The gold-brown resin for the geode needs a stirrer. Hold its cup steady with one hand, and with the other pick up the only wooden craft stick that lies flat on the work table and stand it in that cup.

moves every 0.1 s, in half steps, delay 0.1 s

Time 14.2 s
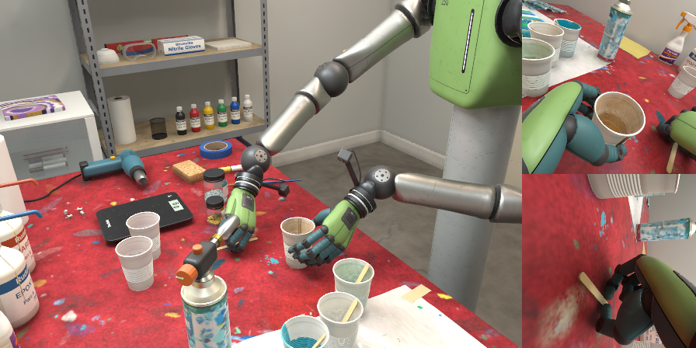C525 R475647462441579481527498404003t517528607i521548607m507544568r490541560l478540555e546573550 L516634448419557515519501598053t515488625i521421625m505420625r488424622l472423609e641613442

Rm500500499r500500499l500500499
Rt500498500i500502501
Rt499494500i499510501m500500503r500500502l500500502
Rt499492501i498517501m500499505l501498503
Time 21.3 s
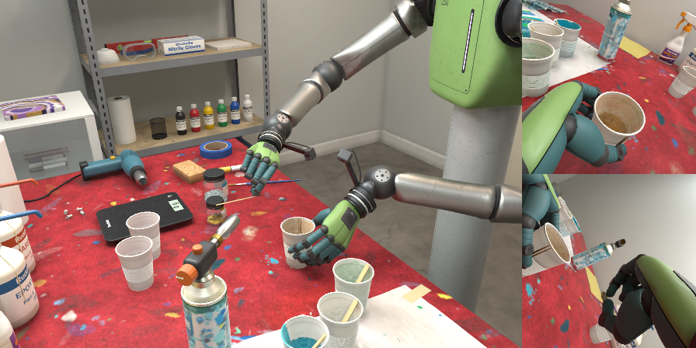C525 R493612464455569444511442420000t517535607i519554608m507543568r490541560l478541554e548580583 L516634448419557515519501598053t515488624i521421626m504420625r488424622l472423609e641613442

R518456474476510473500
R520460472477512471500
R520464472481512469500
R521468471484510469500e468454492
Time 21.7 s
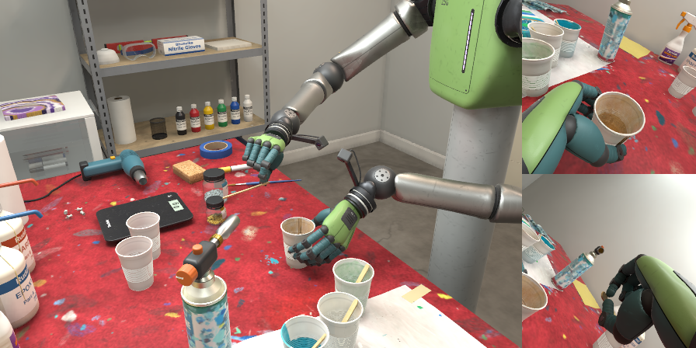C525 R497603457464567435491428431000t517535607i519554608m507543568r490541561l479540555e546577582 L516634448419557515519501598053t515488624i521421626m504420625r488424622l472423609e641613442

R521468471486510466500e466450488
R521474471489510466500e470452484
R520478472493510467500e471448479
R520482472496510466500e473448476
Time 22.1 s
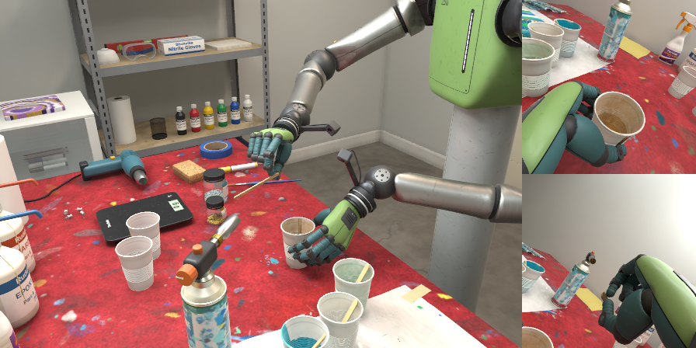C525 R502597451476567430467427441000t517535607i519554608m507543568r490541561l479540555e539566579 L516634448419557515519501598053t515488624i521421626m504420625r488424622l472423609e641613442

R517484472499512463500e471440472
R515488474500510462500e470430466
R514490476501510463500e471416462
R515494478505510465500e475404455
